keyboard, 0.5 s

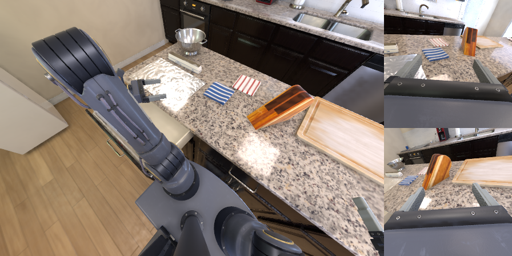R 493 396 -12, 21 20 96, 95 17 -25, 102. L -145 414 458, 94 13 33, 34 -11 -93, 110. Camera 1537, 0 86 51, 100 0 0

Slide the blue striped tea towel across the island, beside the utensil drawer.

R> a50 f27 w102 k7 q7 l2 x34
